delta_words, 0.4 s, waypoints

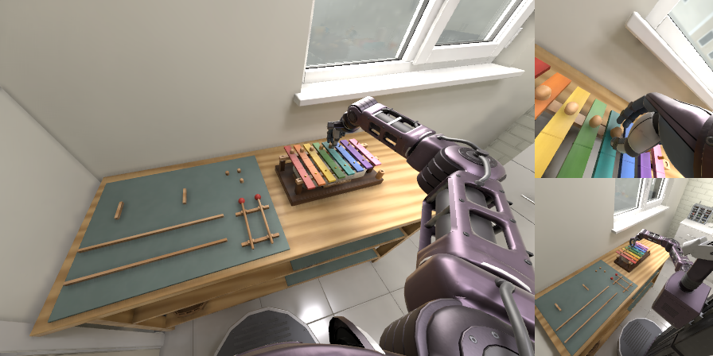R 250 416 569, 0 100 0, -3 0 100, 22, tips 12 22 104, 20 56 105, 5 58 106, -8 34 55, -18 33 50. Base. Head -13 47. Camera 552, 0 73 68, 100 0 0

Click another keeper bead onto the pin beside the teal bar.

R down 8 close 1t500500500i500500500m500498499r500500500l500500500 B500500500 E500500
